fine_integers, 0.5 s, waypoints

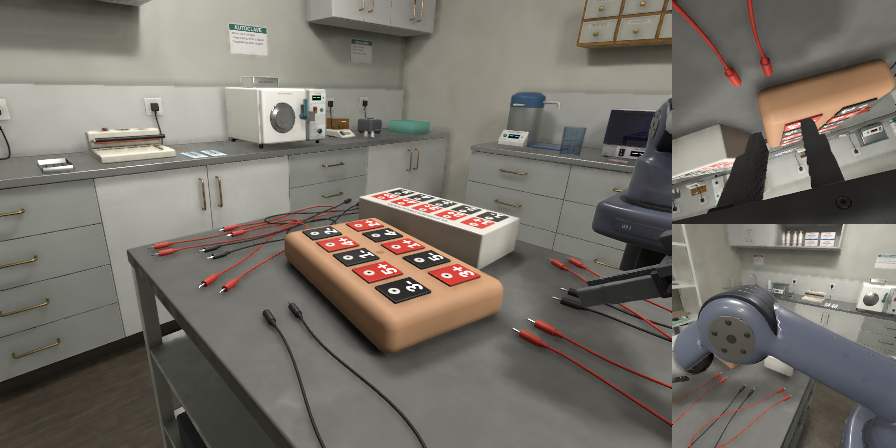R 685 57 953, 7 -82 -57, 100 5 6, 30. Base. Camera 1168 160 1170, -61 -72 -34, -77 64 2
68484,5703,95304,16086,16321,-7768,3033,0,0,0

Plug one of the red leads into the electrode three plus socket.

68489,5856,92015,14669,16992,-8034,3033,-17,1,-2
